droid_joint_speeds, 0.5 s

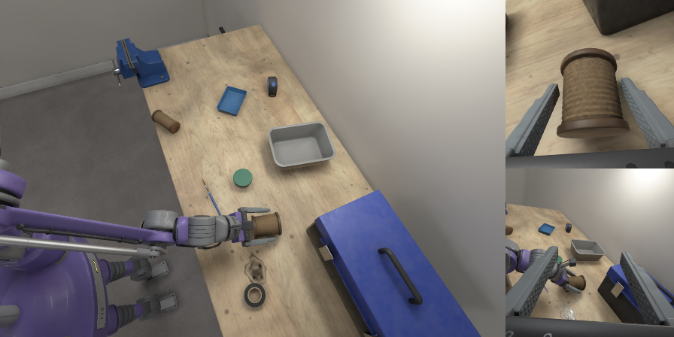R joints 46 -12 95 85 93 70, 398 -248 397, 66 74 -15, 74 -61 28, 80. L joints -23 32 133 160 -35 15, 642 -55 35, 79 -14 -60, -25 -96 -11, 80. Torso joints 327. Camera 507 -172 797, 20 38 -90, 91 -40 3

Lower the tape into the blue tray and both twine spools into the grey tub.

[0.00, 0.00, 0.00, 0.00, 0.00, 0.00, 0.00, 0.00, 0.00, 0.00, -0.01, 0.00, 0.01, 0.30, 0.000]
